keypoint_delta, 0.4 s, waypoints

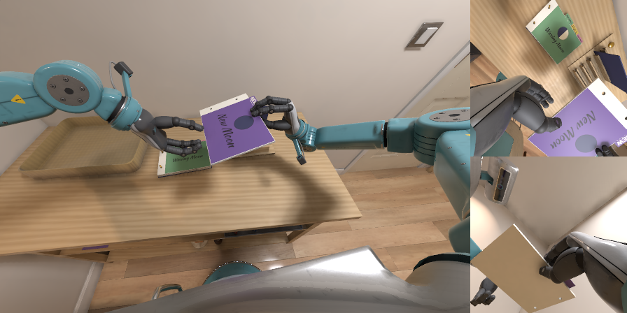R 54 250 333, -99 -8 -9, 8 -100 2, 0, tips 16 39 124, 21 53 125, 5 54 125. L -96 277 283, 93 28 24, 27 -96 9, 34, tips 15 -22 124, 21 -72 126, 4 -71 126. Base. Head -11 52. Camera 546, 0 79 62, 100 0 0

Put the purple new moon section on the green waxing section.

R500500500501500500501500500t503519493i499487494m500493496 L531491509502497500499506498t500500500i500500500m500500500 B500500500
